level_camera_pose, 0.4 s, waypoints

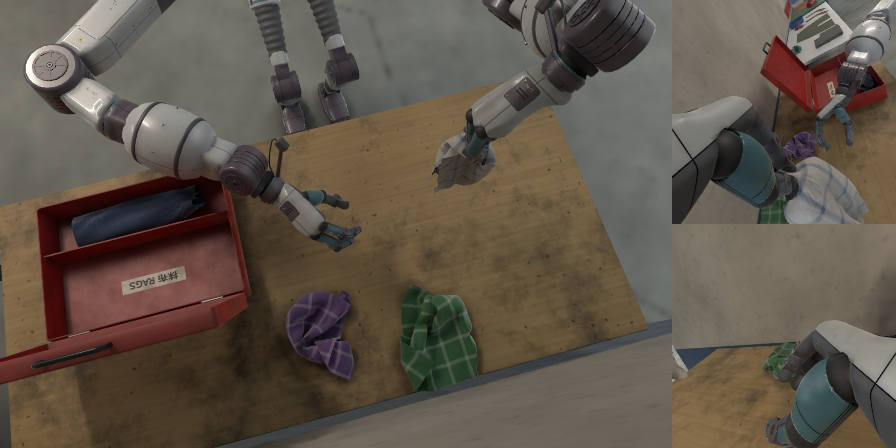R -14 1074 344, 76 64 13, 30 -16 -94, 50, tips 21 22 153, 30 93 154, 6 93 155. L 214 781 381, -8 100 -6, 83 10 55, 0, tips 20 -48 153, 30 -64 155, 6 -62 153. Base. Camera 2020, -3 96 29, 100 4 0
R496769336576564513530484406050t500500500i500500500m500500500 L554695345492600494583510555000t500500500i500500500m500500500 B500500500

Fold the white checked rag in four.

R498768335581557514529482406051 L554694346493600496588508546000t505471487i499524489m501507496 B499500500
